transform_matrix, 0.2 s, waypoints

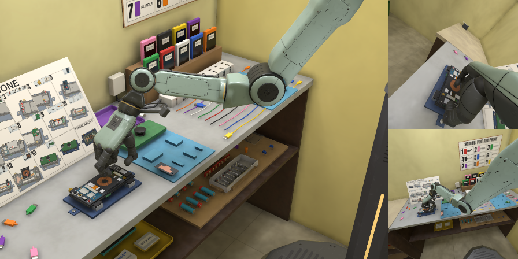R 523 455 53, 0 1 -100, 12 99 1, 32, tips 21 21 131, 21 91 133, 8 52 89, -13 48 80. Camera -282 1248 874, 48 -70 -52, -82 -57 1
matrix: -0.993 0.118 0.002 0.523 0.118 0.993 0.013 0.455 0.000 0.013 -1.000 0.053; gripper: 0.032; thumb: 0.021 0.021 0.131; index: 0.021 0.091 0.133; middle: 0.008 0.052 0.089; ring: -0.013 0.048 0.080

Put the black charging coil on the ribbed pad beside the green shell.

matrix: -0.992 0.126 0.009 0.544 0.127 0.992 0.017 0.486 -0.006 0.018 -1.000 0.050; index: 0.022 0.091 0.133; ring: -0.013 0.048 0.079
